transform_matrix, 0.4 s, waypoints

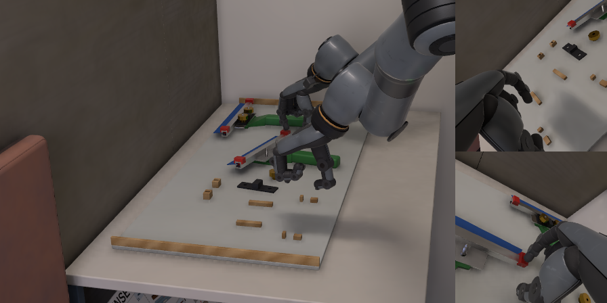R 629 -349 48, 2 -7 -100, 88 -47 5, 19, tips 16 22 123, 26 72 125, 6 43 75, -13 40 66. L 513 119 101, -1 -1 -100, -98 18 1, 30, tips 18 -15 108, 27 -78 109, 6 -44 75, -13 -40 67. Camera 238 1329 650, 30 -88 -36, -95 -30 -5
right matrix: 0.474 0.880 0.018 0.629 0.879 -0.472 -0.067 -0.349 -0.050 0.047 -0.998 0.048; gripper: 0.019; thumb: 0.016 0.022 0.123; index: 0.026 0.072 0.125; middle: 0.006 0.043 0.075; ring: -0.013 0.040 0.066
left matrix: -0.175 -0.984 -0.009 0.513 -0.984 0.175 -0.005 0.119 0.007 0.008 -1.000 0.101; gripper: 0.030; thumb: 0.018 -0.015 0.108; index: 0.027 -0.078 0.109; middle: 0.006 -0.044 0.075; ring: -0.013 -0.040 0.067

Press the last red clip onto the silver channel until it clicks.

right matrix: 0.205 0.979 0.013 0.636 0.977 -0.204 -0.057 -0.303 -0.053 0.025 -0.998 0.074; gripper: 0.026; thumb: 0.016 0.018 0.124; index: 0.026 0.076 0.125
left matrix: -0.175 -0.984 -0.007 0.513 -0.984 0.175 -0.005 0.119 0.006 0.006 -1.000 0.102; thumb: 0.018 -0.014 0.108; index: 0.027 -0.079 0.108; middle: 0.006 -0.044 0.074; ring: -0.013 -0.041 0.066
